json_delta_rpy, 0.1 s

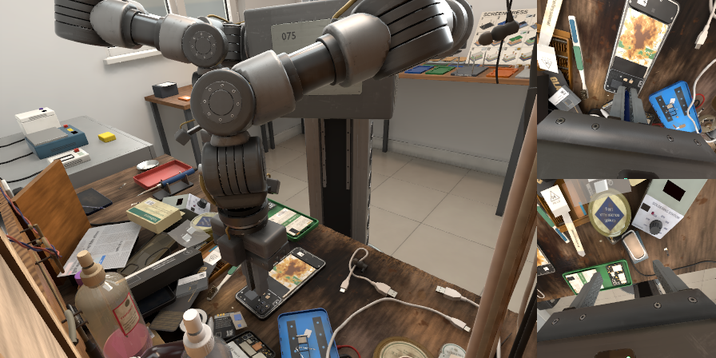R 371 -140 92, 0 0 -100, -41 -91 0, 88. L 592 16 44, -1 0 -100, 30 95 0, 8. Base. Camera 912 215 425, -80 -39 -47, -38 92 -11

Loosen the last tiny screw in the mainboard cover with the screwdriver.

{"left": {"position": {"x": -0.8, "y": 0.0, "z": 1.2}, "rotation": {"roll": -0.1, "pitch": -0.1, "yaw": -1.0}, "grip": 0.00}}
